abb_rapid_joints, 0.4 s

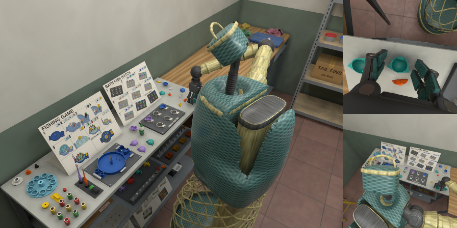R joints 119 68 45 129 -93 -69 52, 546 -334 30, 0 0 -100, -10 100 0, 71. Torso joints 622. Camera -512 903 1137, 57 -55 -61, -67 -74 3
MoveAbsJ [118.6,67.7,45.0,129.0,-93.0,-69.4,52.1], vmax, fine, tool0;
g_MoveTo 71.0;
Set_torso [622.4];

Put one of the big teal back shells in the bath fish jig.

MoveAbsJ [118.6,67.8,45.0,129.0,-93.0,-69.4,52.0], vmax, fine, tool0;
g_MoveTo 52.0;
